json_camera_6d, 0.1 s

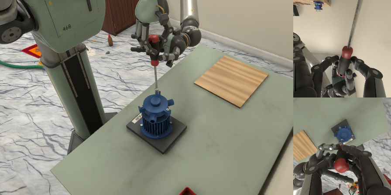R 23 -159 659, 7 72 69, -92 32 -24, 22, tips 0 -23 145, 23 9 147, 0 17 146, -23 12 150. L 24 -141 702, -65 42 -64, 76 45 -48, 30, tips 0 32 145, 23 -100 131, 0 -16 147, -23 -103 129. Base. Camera 761, -5 -68 -73
{"right": {"position": [0.023, -0.159, 0.659], "rotation": [0.395, 0.618, -0.680, -0.916, 0.324, -0.237], "gripper": 0.022, "thumb": [0.000, -0.023, 0.145], "index": [0.023, 0.009, 0.147], "middle": [0.000, 0.017, 0.146], "ring": [-0.023, 0.012, 0.150]}, "left": {"position": [0.024, -0.141, 0.702], "rotation": [-0.088, 0.791, 0.606, 0.756, 0.449, -0.476], "gripper": 0.030, "thumb": [0.000, 0.032, 0.145], "index": [0.023, -0.100, 0.131], "middle": [0.000, -0.016, 0.147], "ring": [-0.023, -0.103, 0.129]}, "base": [0.000, 0.000, 0.000]}

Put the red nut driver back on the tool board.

{"right": {"position": [0.023, -0.159, 0.659], "rotation": [0.395, 0.617, -0.681, -0.916, 0.324, -0.237], "gripper": 0.007, "thumb": [0.000, 0.010, 0.128], "index": [0.023, 0.009, 0.147], "middle": [0.000, -0.026, 0.117], "ring": [-0.023, -0.002, 0.145]}, "left": {"position": [0.024, -0.141, 0.702], "rotation": [-0.088, 0.791, 0.606, 0.756, 0.449, -0.476], "gripper": 0.024, "thumb": [0.000, 0.032, 0.145], "index": [0.023, -0.103, 0.129], "middle": [0.000, -0.010, 0.147], "ring": [-0.023, -0.103, 0.129]}, "base": [0.000, 0.000, 0.000]}
